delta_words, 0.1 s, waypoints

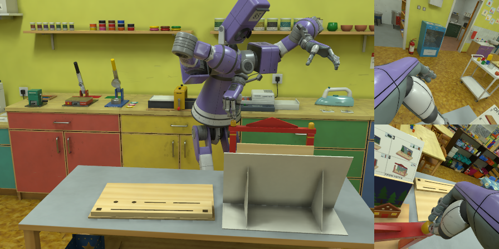R 203 411 1631, 1 100 -1, -60 0 -80, 3, tips 15 37 124, 24 54 126, 7 56 125, -10 40 66. L 582 191 1675, -18 65 -73, -97 0 24, 96, tips 15 12 123, 21 -106 124, 4 -106 125, -13 -107 122. Base. Camera 704, 0 27 96, 100 0 0

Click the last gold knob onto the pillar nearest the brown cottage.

R right 1 down 1 near 1 cw 1 close 3t500506500i500496500m500495500r500500500 L down 1 tipaway 0 B500500500
